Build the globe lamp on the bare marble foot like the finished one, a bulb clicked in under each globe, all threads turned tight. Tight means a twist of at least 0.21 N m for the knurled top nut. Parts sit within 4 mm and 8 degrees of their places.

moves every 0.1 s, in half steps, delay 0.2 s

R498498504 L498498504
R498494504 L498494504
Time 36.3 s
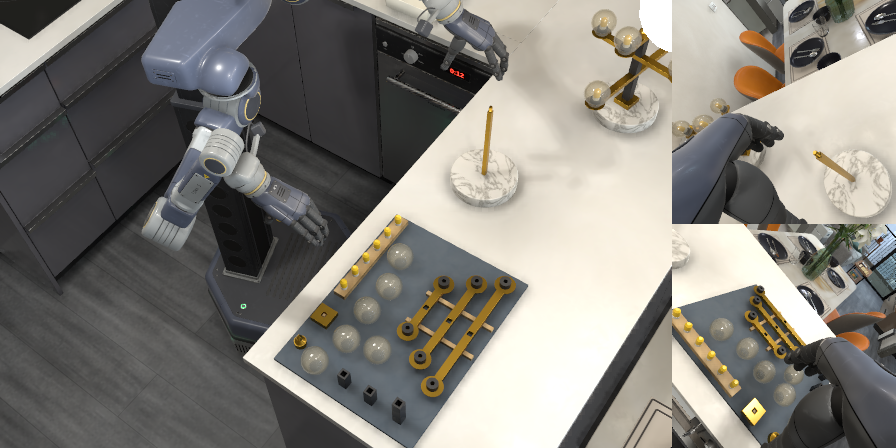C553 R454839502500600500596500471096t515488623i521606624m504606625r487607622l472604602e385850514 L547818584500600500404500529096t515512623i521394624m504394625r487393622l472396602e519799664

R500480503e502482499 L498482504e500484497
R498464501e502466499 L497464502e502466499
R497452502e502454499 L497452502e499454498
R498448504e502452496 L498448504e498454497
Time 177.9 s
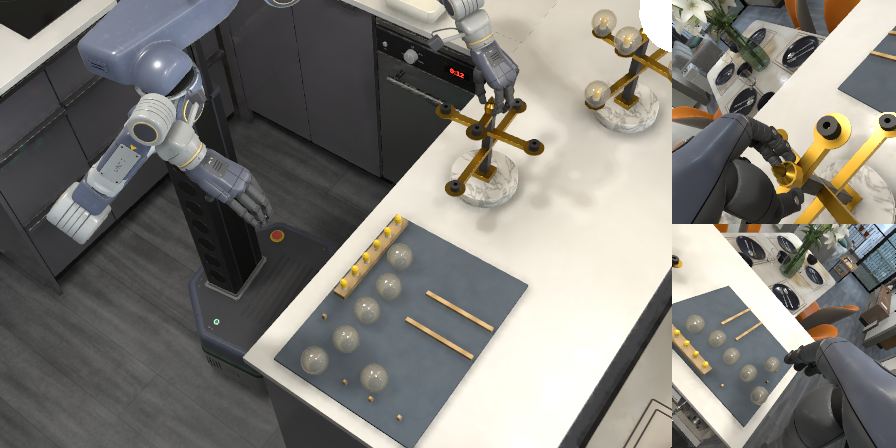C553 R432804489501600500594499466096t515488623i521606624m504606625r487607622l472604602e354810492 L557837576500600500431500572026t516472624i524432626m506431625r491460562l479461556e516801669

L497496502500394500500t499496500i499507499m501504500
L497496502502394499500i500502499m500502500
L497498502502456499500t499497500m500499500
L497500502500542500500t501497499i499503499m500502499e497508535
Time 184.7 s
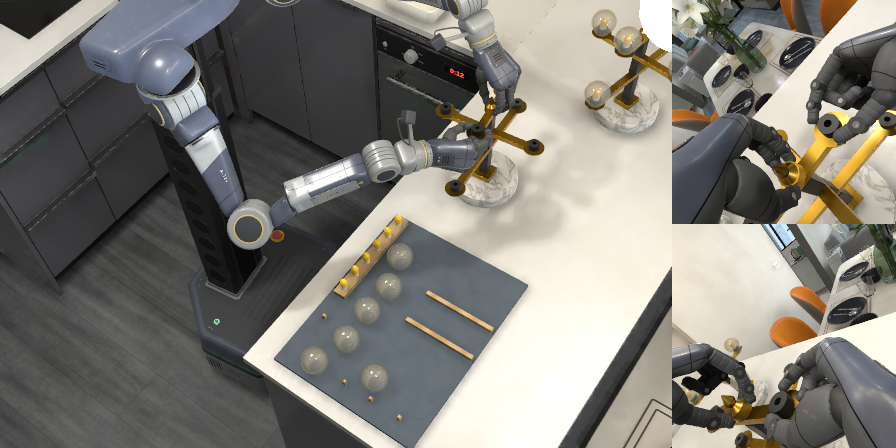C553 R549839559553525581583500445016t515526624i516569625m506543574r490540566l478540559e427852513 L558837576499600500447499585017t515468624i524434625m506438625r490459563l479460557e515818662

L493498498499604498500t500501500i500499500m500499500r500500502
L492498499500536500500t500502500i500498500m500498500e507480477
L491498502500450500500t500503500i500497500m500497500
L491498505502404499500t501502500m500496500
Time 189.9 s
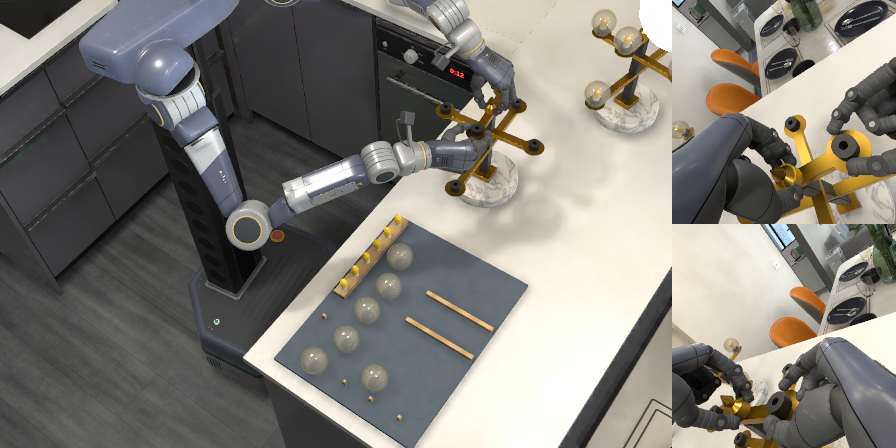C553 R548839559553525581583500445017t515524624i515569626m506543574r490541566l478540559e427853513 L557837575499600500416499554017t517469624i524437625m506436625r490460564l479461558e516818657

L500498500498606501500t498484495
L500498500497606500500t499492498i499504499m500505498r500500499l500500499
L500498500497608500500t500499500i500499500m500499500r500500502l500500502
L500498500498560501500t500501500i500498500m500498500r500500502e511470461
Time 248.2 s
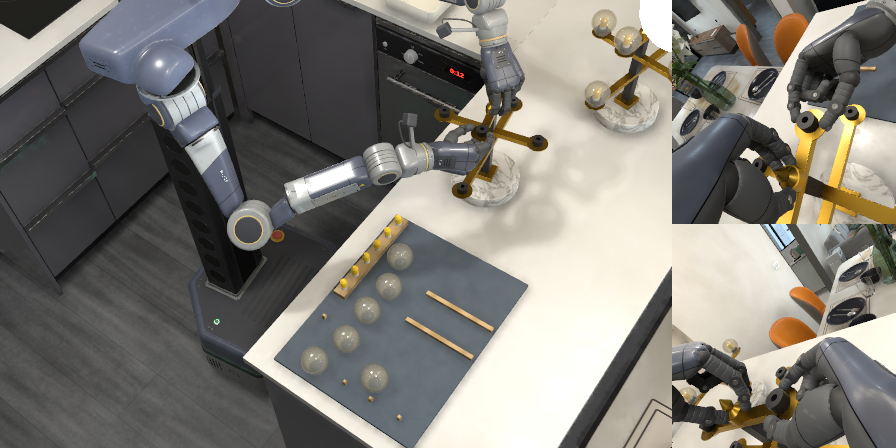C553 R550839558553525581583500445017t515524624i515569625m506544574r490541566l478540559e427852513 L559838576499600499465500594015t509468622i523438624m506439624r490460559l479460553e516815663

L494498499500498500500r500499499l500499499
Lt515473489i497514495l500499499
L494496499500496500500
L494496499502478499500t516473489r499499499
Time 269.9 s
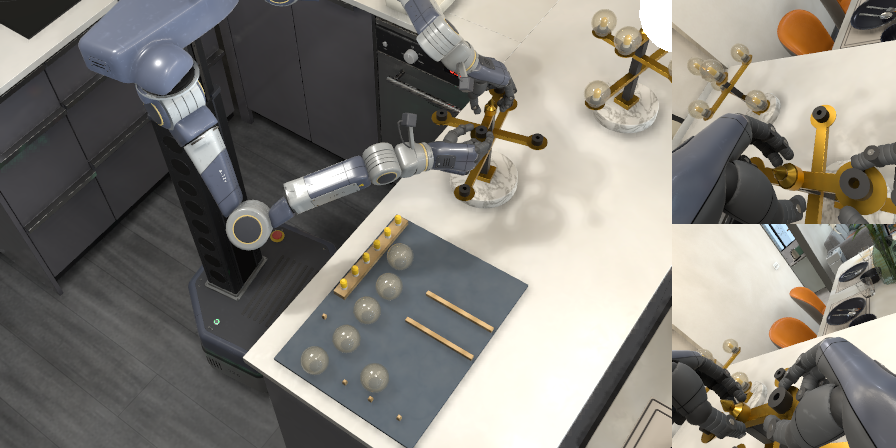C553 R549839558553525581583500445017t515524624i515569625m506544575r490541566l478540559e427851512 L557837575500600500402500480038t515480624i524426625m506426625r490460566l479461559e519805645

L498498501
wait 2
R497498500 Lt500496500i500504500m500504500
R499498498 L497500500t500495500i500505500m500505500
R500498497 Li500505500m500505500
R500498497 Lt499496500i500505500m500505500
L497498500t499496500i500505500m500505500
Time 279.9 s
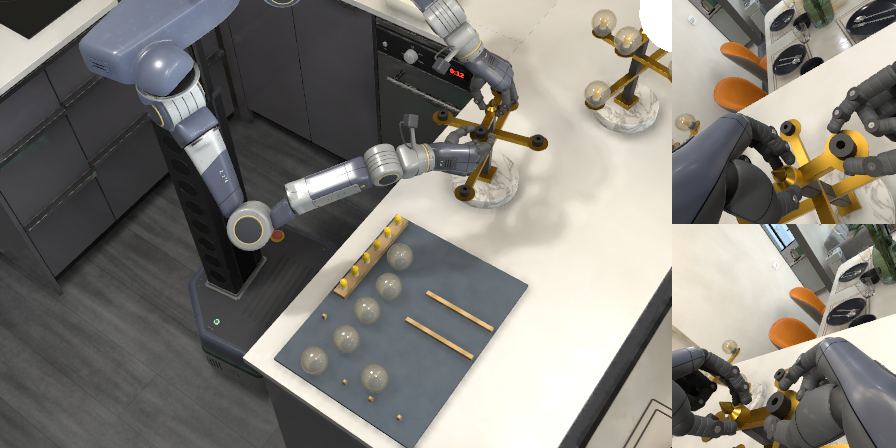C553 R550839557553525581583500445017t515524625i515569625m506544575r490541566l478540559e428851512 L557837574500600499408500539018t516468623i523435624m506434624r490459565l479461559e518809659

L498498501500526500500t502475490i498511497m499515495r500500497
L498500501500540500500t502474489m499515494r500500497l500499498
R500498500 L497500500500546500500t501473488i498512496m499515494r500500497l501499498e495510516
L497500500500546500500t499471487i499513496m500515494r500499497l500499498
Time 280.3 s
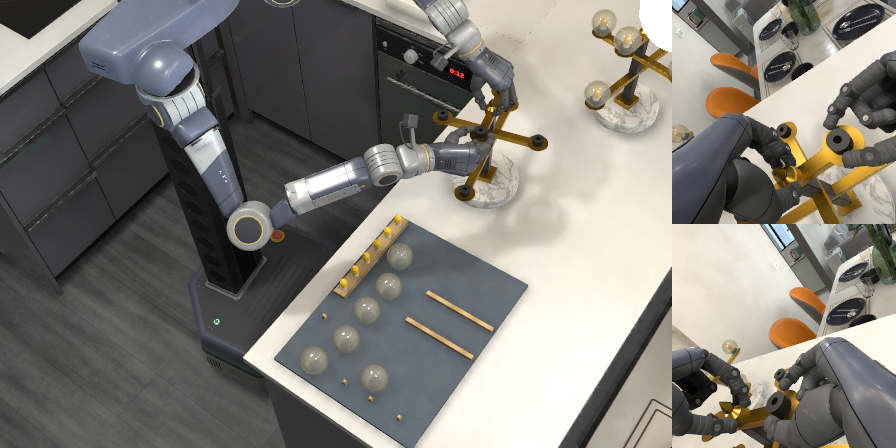C553 R550839557553525581583500445017t515524625i515569625m506544575r490541566l478540559e428851512 L557837574500600500414500551015t518467623i523437624m506435624r490460561l479461555e517810661

L497500500500546500500t497470486i499514495l500499498
R497500500 L496500498500548500500r499499498l500499498
L495500496500548500500t493471487
R499498498 L493498498500540500500
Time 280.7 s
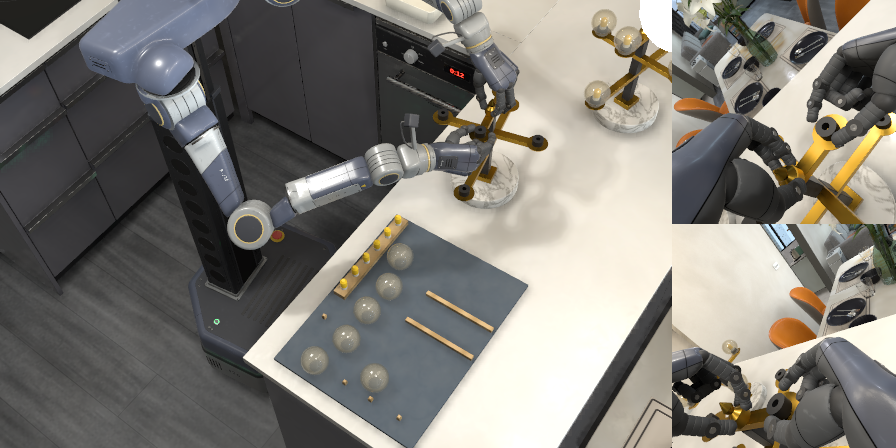C553 R551839557553525581583500445018t515524625i515569625m506544575r490541566l478540559e428850512 L558837575500600500436500576013t524465623i524437625m505438624r490459558l479459552e516813664

L492498496500524500500t489472487i498515495r500499499l500499499e502496496
Rt501503499 L492500496e502496496
Rt501505499 Lt486473486i498516494r500498499
hold
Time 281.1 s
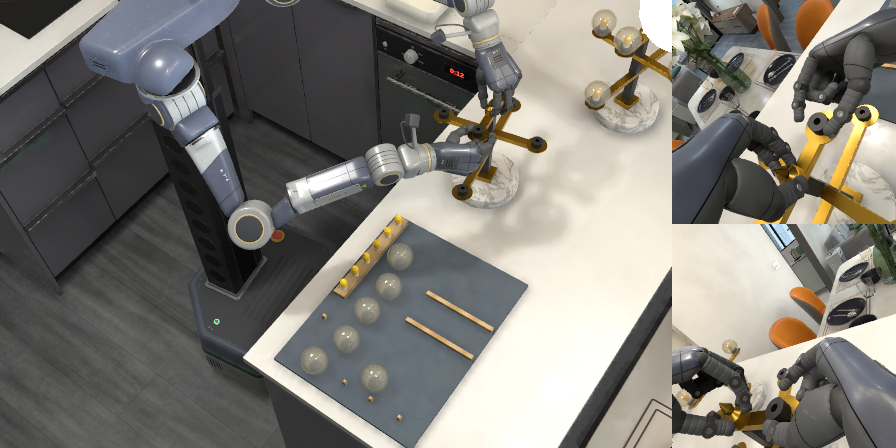C553 R551839557553525581584500445021t515521625i515569625m506544575r490541566l478540559e428850512 L558837575500600500454501589012t526464623i524436625m505438624r490458556l478458551e516814664

Rt501506499 L492498496t495484494i499510497m501508496
Rt501507499 L492496496t498497500i500502500m500501500r500501500
Lt500501500i500499500m500499500
Rt501507499 L492496496t500502500i500497500m500497500
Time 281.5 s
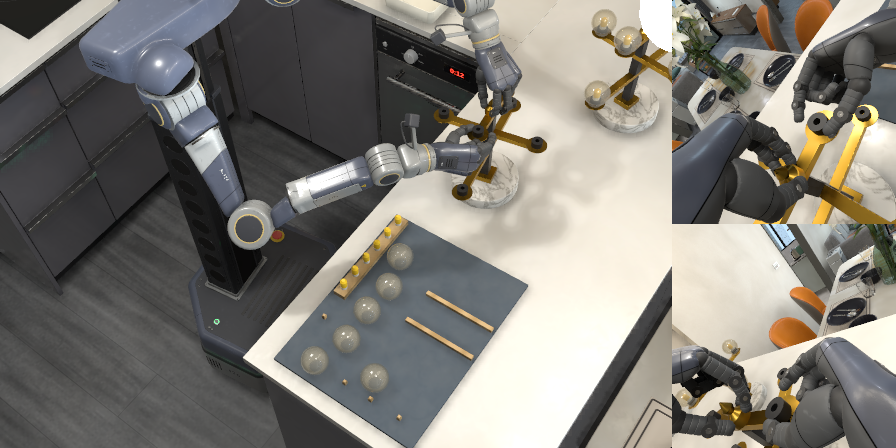C553 R551839557553525581584500445020t515521624i515569625m506544575r490541566l478540559e428850512 L558837575501600500454501589013t526465623i524436625m505438624r490457556l478458551e516814664

R496498498t501507499 Lt500503500i500496500m500496500
Lt498508500i500494500m500494500r500501502l500501501
Lt494510501i500494500m501491500r500501504l501502503
Lt492509501i500497500m502492500r500501507l501502506
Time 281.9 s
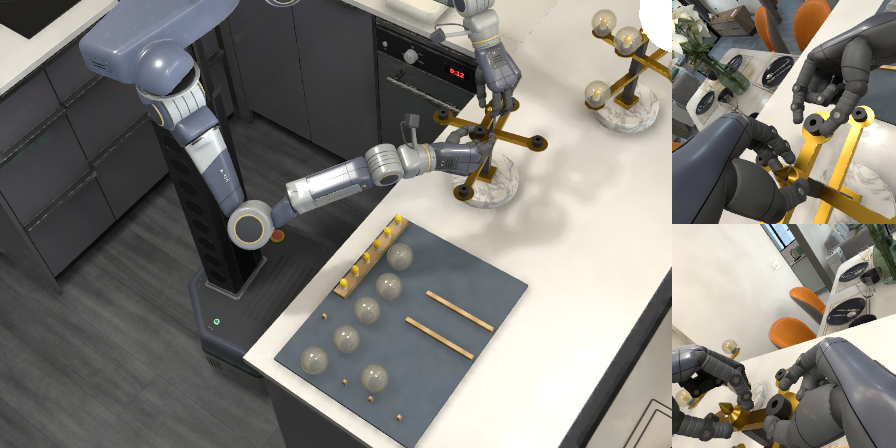C553 R551839557553525581584500445017t515525624i515569625m506544575r490541566l478540559e428850512 L557837575500600500455501589020t526468623i524432625m504434625r490458556l478458551e516814664

Rt500503500 Lt493505501m502497500l500501504
Lt495503500r500500504
Lt497501500l500500502
Rt500501500 L497498500500490500500t498499500m500499500r500500503l501501504
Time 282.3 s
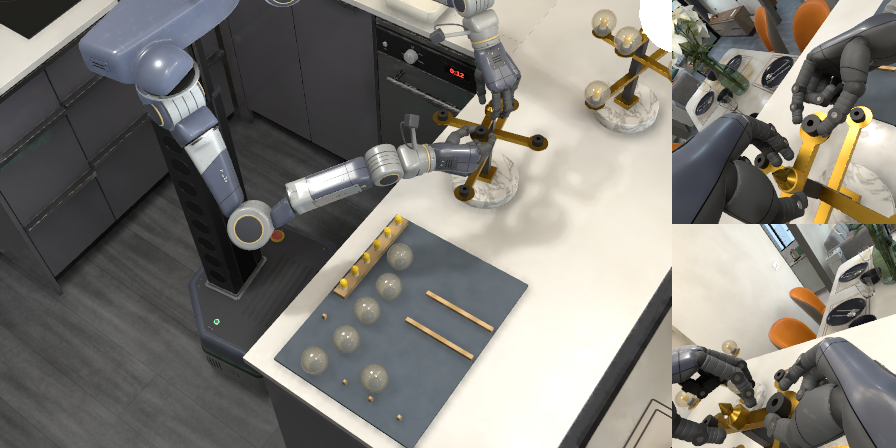C553 R551839557553525581583500445015t515527624i515569625m506544575r490541566l478540559e428850512 L557837574500600500455500589036t518478624i524427625m506426625r490459563l478460556e516814664

L497500500500466500500t500490498i499504499m500504499r500500501l501501502
Rt499500500 L498500501500446500500t499496500i500504500m500504500r500500501l500500502
L498500501500440500500m500504501e505480491
Rt500499499 L499500498500448500500t499500501i500502501m500503501
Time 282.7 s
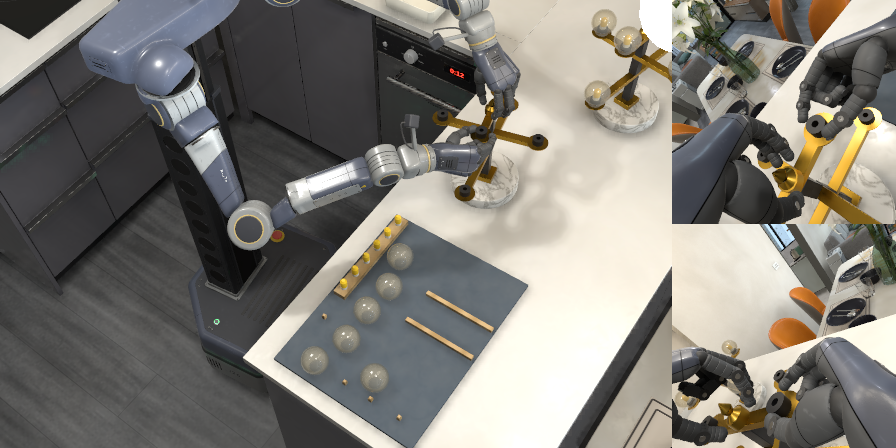C553 R551839557553525581583500445015t515527624i515569625m506544575r490541566l478540559e428850512 L557837574500600500441500581029t516473623i524430625m506428624r490459565l479461559e516813664

L499500498500472500500t500498500i500504500m500504500
Rt500498500 Lt500497500i500504500m500505500
Lt500497500i500505500m500505500
Lt500502500i500504500m500505500
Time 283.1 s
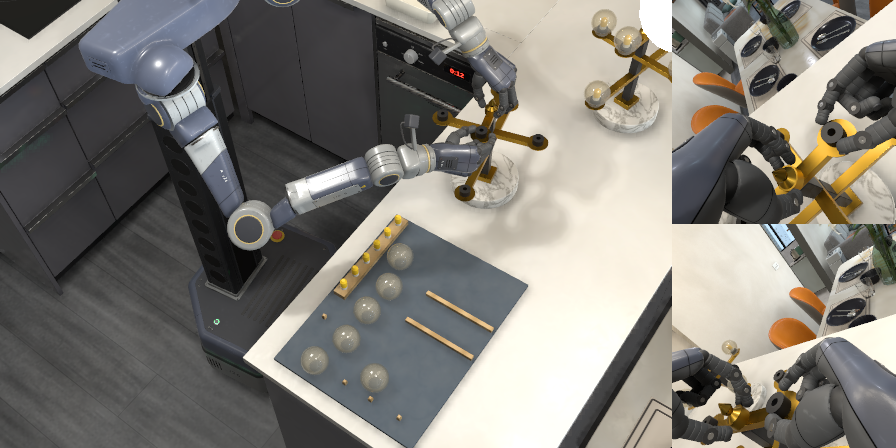C553 R551839557553525581583500445016t515526624i515569625m506544575r490541566l478540559e428850512 L558837574500600500420500560024t515473624i524434625m506433625r490459566l478461560e517811663

Lt500502500i500505500m500501500
L497498500500508500500t500494499i499502500m500503499l501500499
L496498501500526500500t502479495i498508497m499510496r500500498l501500498
L497498502500542500500t503468488i497514494m499515493r500500497l501500497
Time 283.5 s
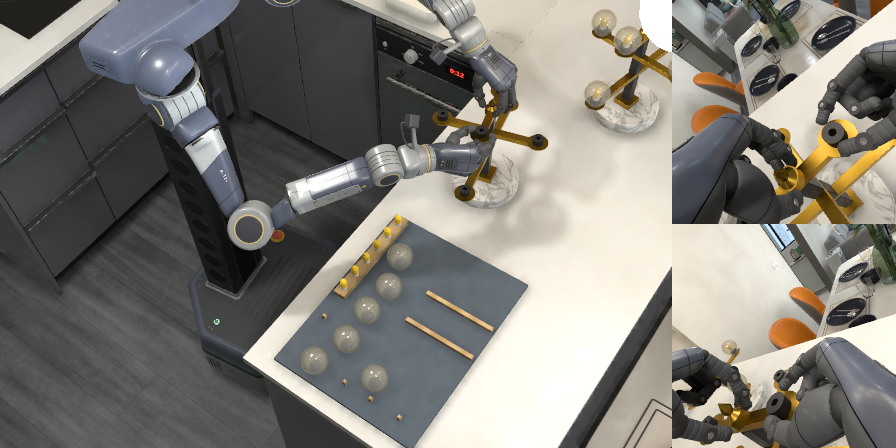C553 R551839557553525581583500445017t515524624i515569625m506544575r490541566l478540559e428850512 L558837574500600500420500561022t515474624i524438626m507436626r490459566l478461560e517810663

L497498502500550500500t501476491i498512495m499512494r500500497
L497498500499550498500t499474490i498514495m500514494r500500497l500500497
L497498500499550498500t497472488i498517494m500515493r500500497e501504494
L494496499500544500500t496468486i498519493m500515493r500500497l500500498
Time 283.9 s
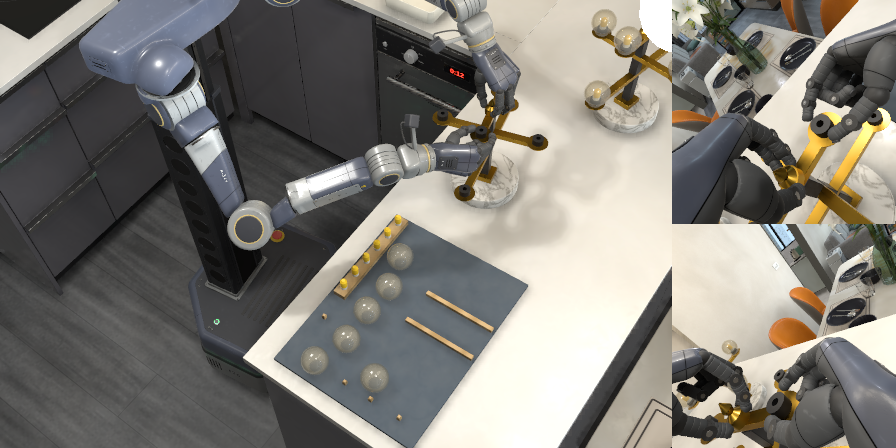C553 R551839557553525581583500445017t515524624i515569625m506544575r490541566l478540559e428850512 L558837575500600500443500582017t520469624i523437625m505438625r490460563l479461557e516813664

L493496498500524500500t494468486r500500497l500499498
Lt493469486i498520492l500499498
Lt492468486r500499498l500499498
L493498498500502500500
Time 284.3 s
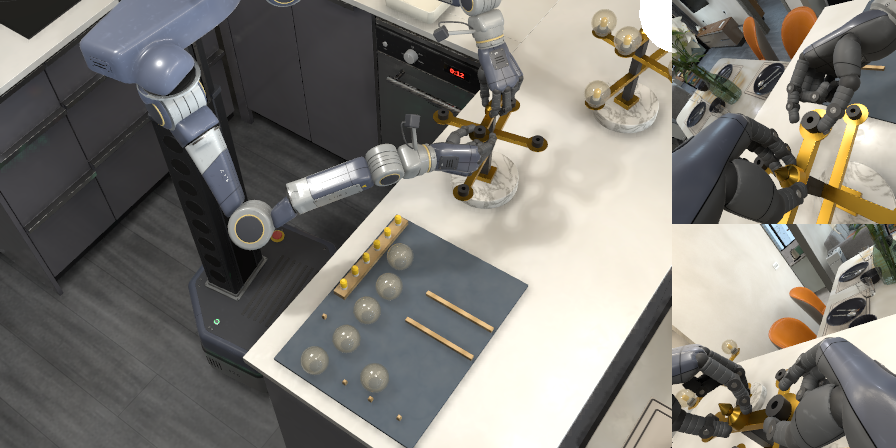C553 R551839557553525581584500445018t515523624i515569625m506544575r490541566l478540559e428850512 L558837575500600500463500593017t522469624i523436625m505439625r490460559l479460554e516814664

Rt500502500
Lt495469486r499499499l500499498
Rt501503500 L493498498500506500500
Rt501504500 L493498498500518500500
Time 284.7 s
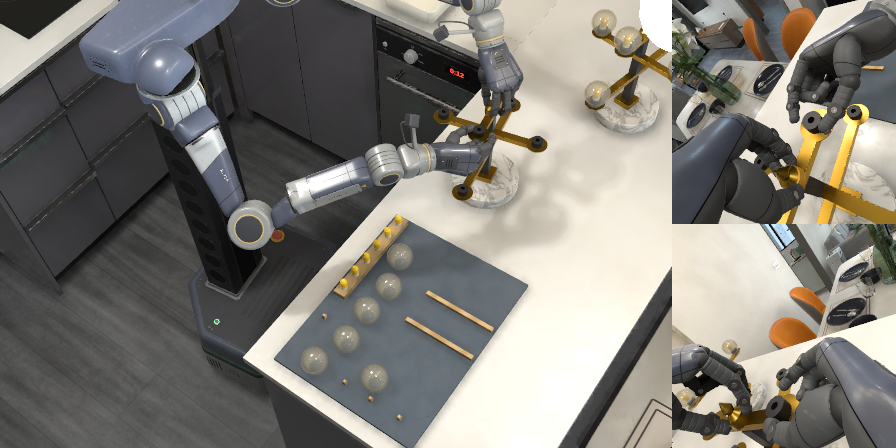C553 R551839557553525581584500445019t515522625i515569625m506544575r490541566l478540559e428850512 L558837575500600499464501593016t518469624i524437625m505439625r490459557l478459552e516814664

L493498498501530502500t495469486i497519493r500499499
Rt500505499 L493496498501534502500
L490496497500530500500
Rt500506499 L490496497500518500500t493469485m501512493
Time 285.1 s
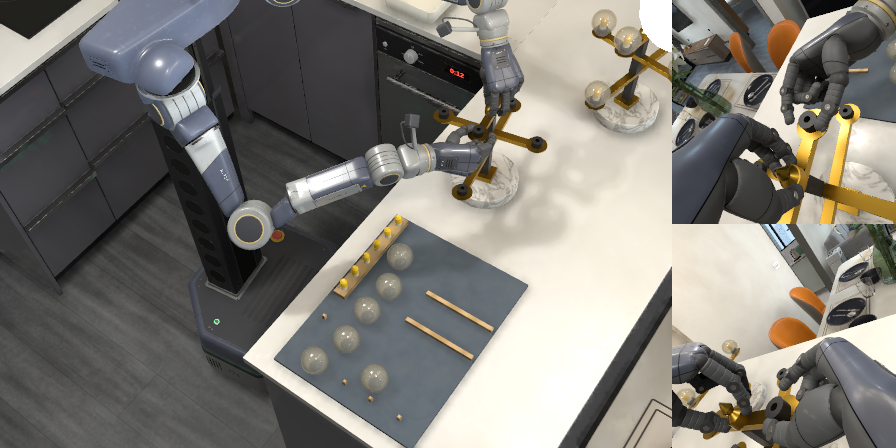C553 R551839557553525581584500445020t515522625i515569625m506544575r490541566l478540559e428850512 L558837575499600499477500597016t518469624i524436625m505440625r490458556l478458551e516814662

Rt500507499
hold
Rt501508498
hold
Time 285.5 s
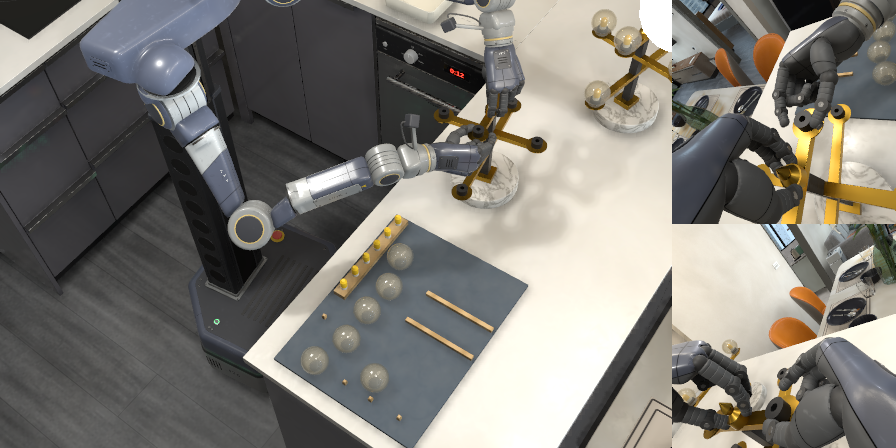C553 R551839557553525581584500445020t515521625i515569625m506544575r490541566l478540559e428850512 L559837575500600499487501599016t517469624i525436626m506440625r490457556l478458551e517814660

Rt501509498 L489496499500498500500
Rt500508499 L489496499501482502500
Rt500508499 L489496499501468502500t496481493i497512496m500507497e500494510
Rt500508499 L490494497502464499500t500497499i499502499m500502499e500490513
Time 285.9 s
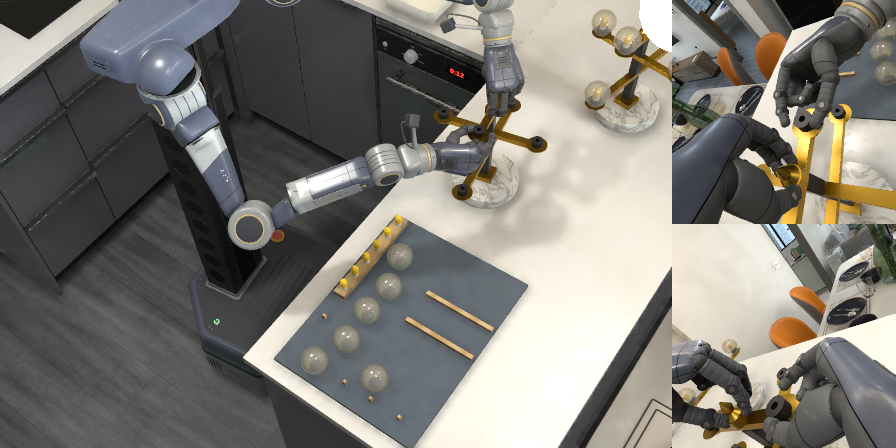C553 R551839557553525581584500445018t515523624i515569625m506544575r490541566l478540559e428850512 L559837575500600499483501599015t515469623i525436626m506440625r490457556l478458551e517814661

L490494497502470499500t503501500i500498500m500499500e500490507
L493494498501482502500t503502500i501497500m500499500
Lt503503500i500496500m500498499
Rt501504499 Lt501506500i500494500m500494499r500501501l500501501
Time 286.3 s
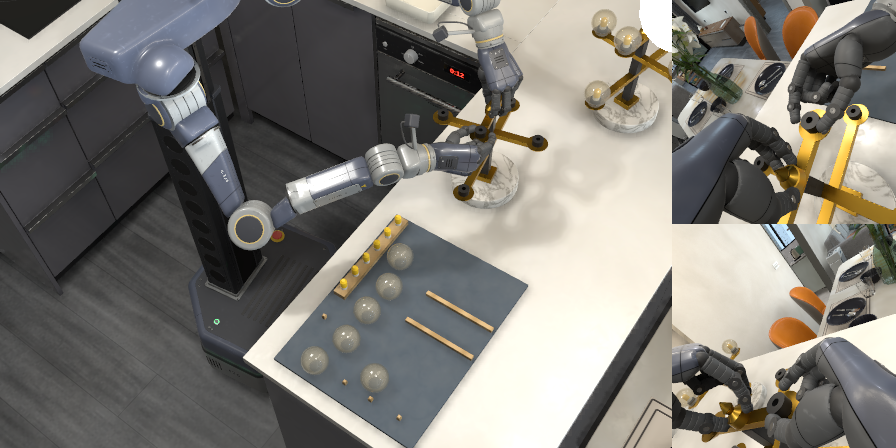C553 R551839557553525581584500445015t515527624i515569625m506544575r490541566l478540559e428851512 L558837575500600500461500592020t514471624i525435626m506437625r490457556l478458551e516813664

Rt501503499 Lt501507501i499495500m500493500r500503503l501503503
Rt500502500 Lt500504501i499498500m500493500r500502506l500501504
Rt500501500 Lm500498501l500501503
Rt500500501 Lt499499500r500500503l501500505
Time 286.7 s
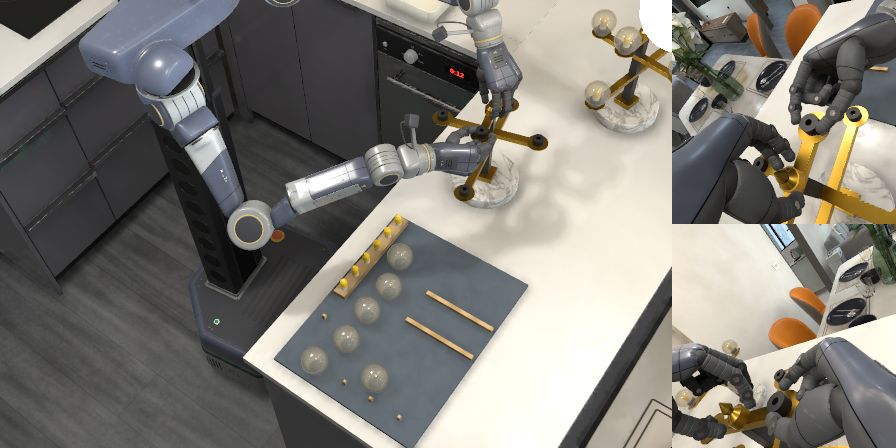C553 R551839557553525581583500445014t515528624i515569625m506544575r490541566l478540559e428851512 L558837574499600500460500592033t516477624i524429625m506430625r490460558l478460553e516813664

Rt500499500 L498498501500494500500m500501500r500500502l501501504
L497498500499478498500r500500502l501500504
L496500501499462498500t500498500i500501500m500502500r500500503l500500502
Rt500499500 L496502501500458500500t501489498i499506499m500505499r500500501l500499500
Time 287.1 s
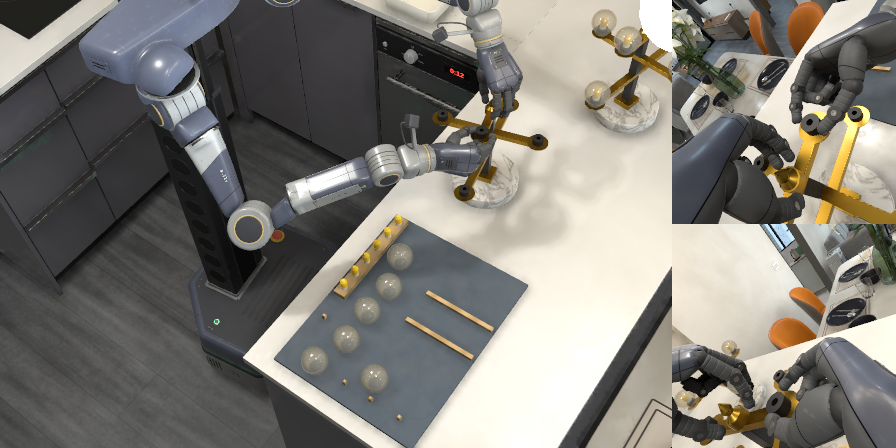C553 R551839557553525581583500445015t515527624i515569625m506544575r490541566l478540559e428850512 L558837574499600500456500590033t515477624i524429625m506429625r490460563l479461558e516813664

L497500500500464500500t500495500i500505500m500505500r500500502l500500501
Rt500498500 Lt500497500i500504500m500505500
Lt500503500i500504500m500504500
Lt500503500i500505500m500505500
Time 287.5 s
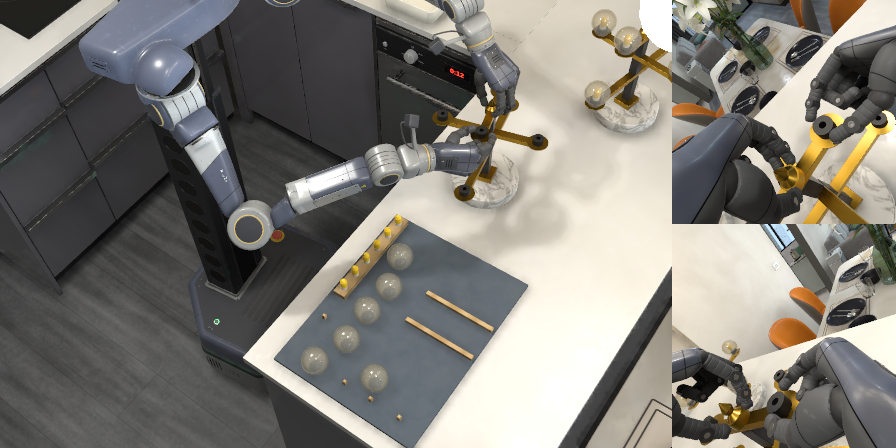C553 R551839557553525581583500445016t515526624i515569625m506544575r490541566l478540559e428850512 L558837575500600499434500575023t515472624i524434625m506434625r490460566l479461560e516812665

L497500500500500500500m500499500
Lt500496499i500501499m500502499l500500499
L494498502500506500500t502482495i499507497m500508496r500499498l500500498
L494498502500524500500t502474492i498511496m499512495r500500497l501500497
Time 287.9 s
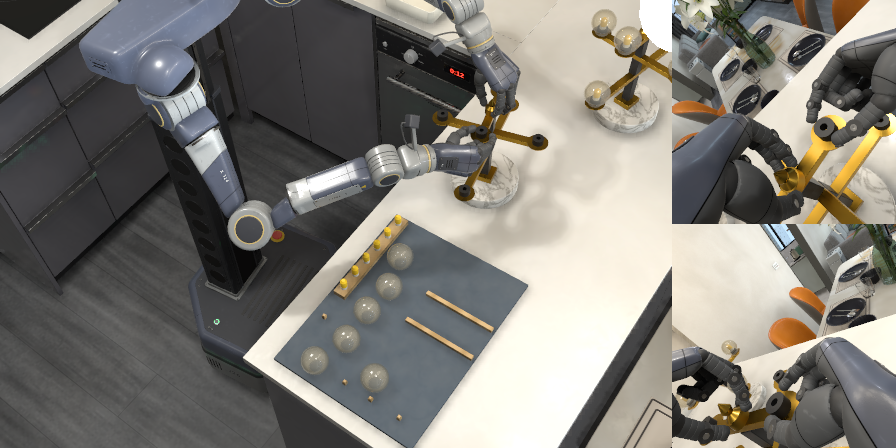C553 R551839557553525581583500445017t515524624i515569625m506544575r490541566l478540559e428850512 L558837574500600499434500575023t515475624i524438625m506436625r490460566l479461560e516812664

L497498502500540500500t502477493m499512495r500500497e500502497
L498498501500546500500t501476491i498513495m499514494r500500497l501499497
L497498500500546500500t499473489i498516494m500515493r500500497
L496498501500546500500t497470487i497518493m500515493r500500497l500500498
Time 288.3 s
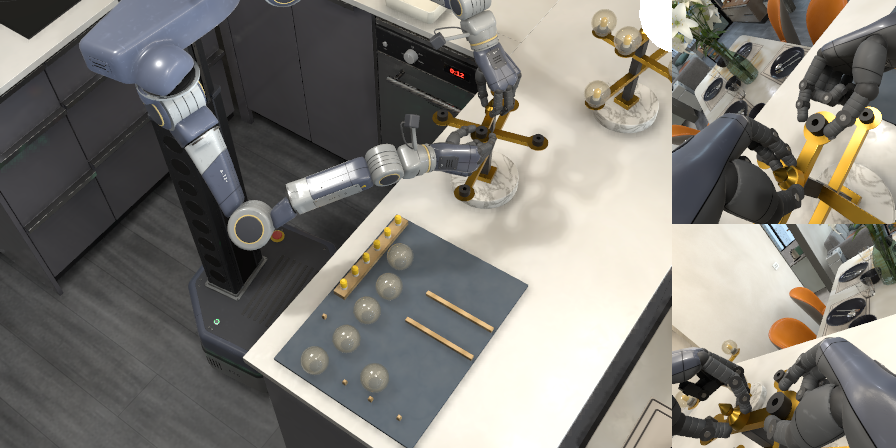C553 R551839557553525581583500445017t515524624i515569625m506544575r490541566l478540559e428850512 L558837575499600500450500587017t519470624i524437625m505438625r490460563l479461557e516813665

L494498499500546500500t495470487r500500497l500500498
L493498500500546500500t493470487l500500498
L493496500500540500500t491470487r500499497l500499498
L492496499500522500500
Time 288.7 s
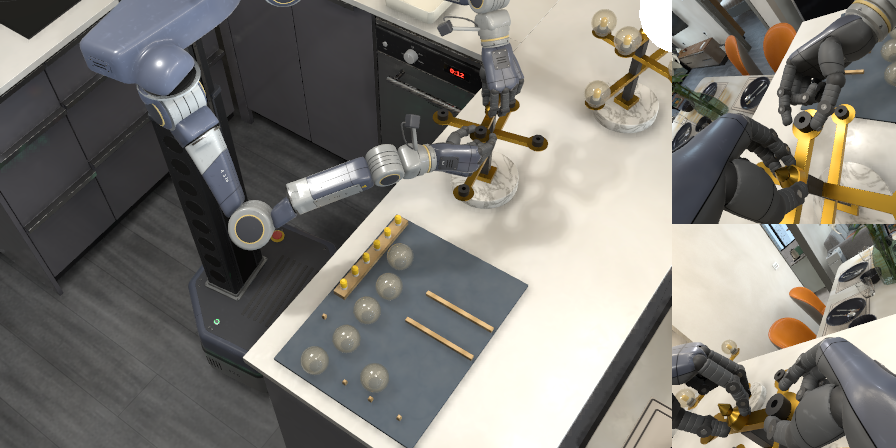C553 R551839557553525581583500445018t515524624i515569625m506544575r490541566l478540559e428850512 L558837575499600500481500598016t523469623i522436625m505440624r490460559l479460554e516814662

L490496500
Rt500503500 Lt492471487i499520492m501512494r500499499l500499499
hold
L490498500502508499500t491471487r499499499l500499499
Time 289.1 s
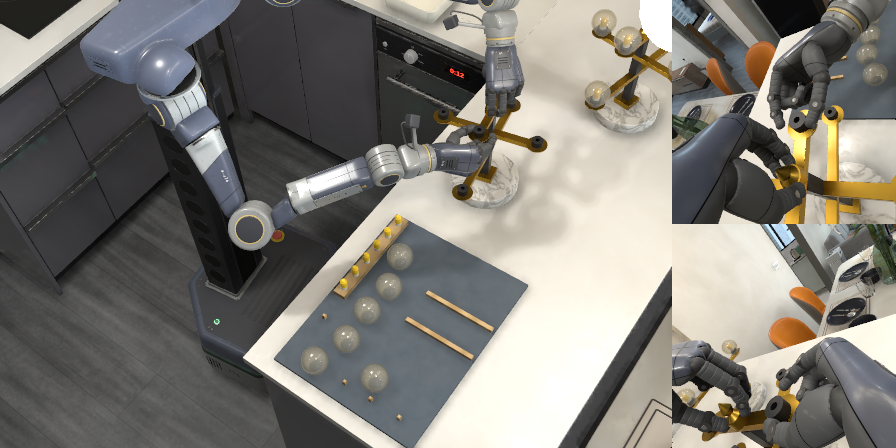C553 R551839557553525581584500445020t515522624i515569625m506544575r490541566l478540559e428851512 L558837575499600499494501600016t520469623i522436625m505440624r490459557l479459552e517814659

Rt501505499 L490498500502520499500
Rt501506499 L490496500501530502500e506484475
Rt501507499 L490496500501534502500
L489496499500530500500
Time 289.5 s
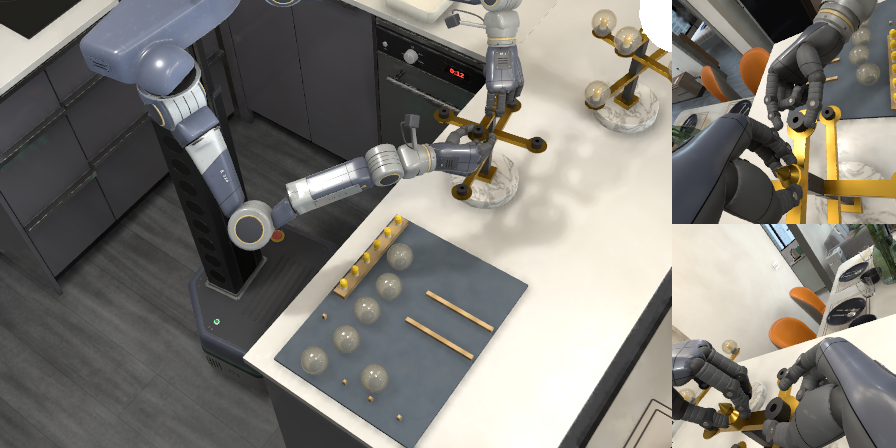C553 R551839557553525581584500445021t515521625i515569625m506544575r490541566l478540559e428851512 L559837575500600499503501600015t517469623i524436625m505440625r490458556l478458551e517813658

Rt501508499 L489496499500518500500
Rt501509499
hold
Rt501509499
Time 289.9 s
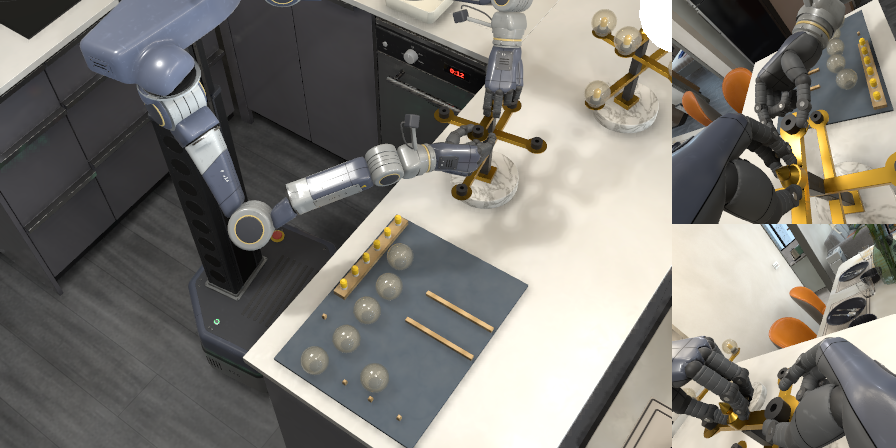C553 R551839557553525581584500445020t515521625i515569625m506544575r490541566l478540559e428851512 L559837574500600499518501598015t516469623i525436625m505440625r490458556l478458551e518811654

Rt501509499 L490496500503508500500
L490496500503520500500
Rt501509498 L490496500501530502500
L489496499501534502500t493471488r500499499
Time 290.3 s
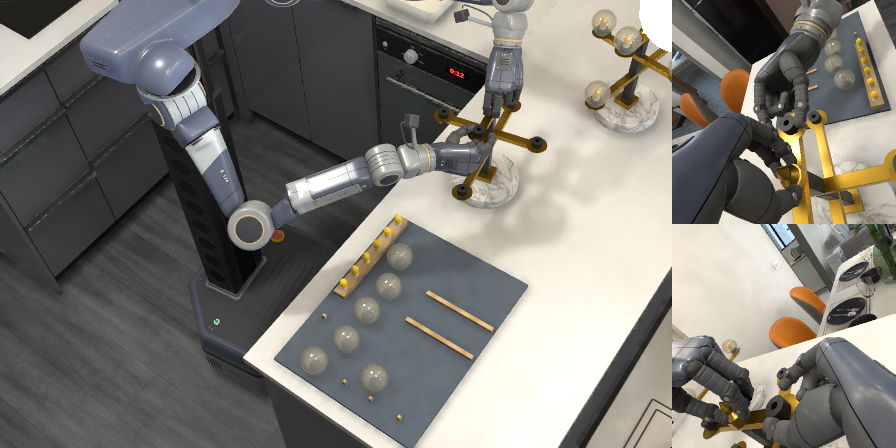C553 R551839557553525581584500445018t515523625i515569625m506544575r490541566l478540559e428851512 L559837574500600499521501598015t516469623i525436625m505440624r490458556l478458551e518811653

L487496500500530500500
L488496501500518500500
L488496501t494470487m500510495
L488496501503504500500
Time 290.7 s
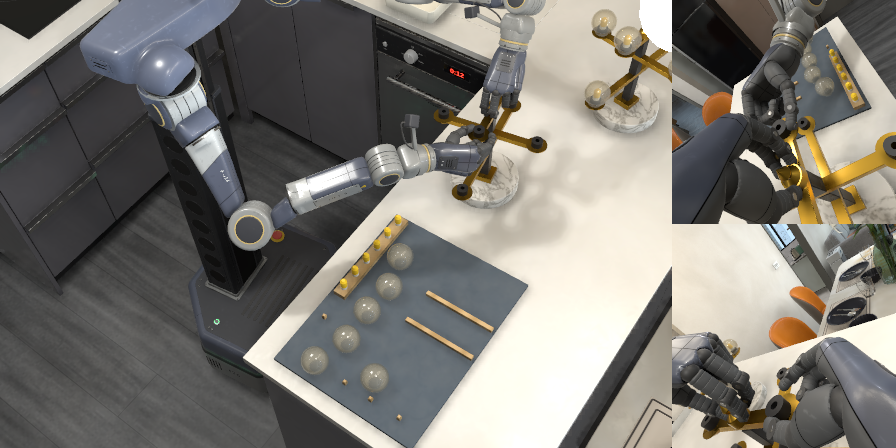C553 R551839557553525581584500445018t515524625i515569625m506544575r490541566l478540559e428851512 L559837574500600499540501592015t515470624i524437625m505442624r490457556l478458551e519808647

Rt501509498
L488496501503506500500
L488496501502514499500
L488496501500522500500
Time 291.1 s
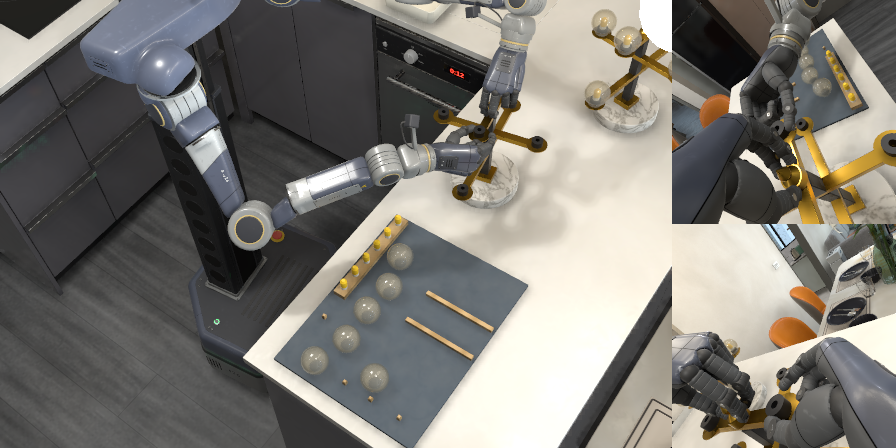C553 R551839557553525581584500445017t515525624i515569625m506544575r490541566l478540559e428851512 L559837574500600499541501591015t515470624i524437625m505441624r490457556l478458551e519808647

L488496501501524502500
L488496501503522500500
hold
hold
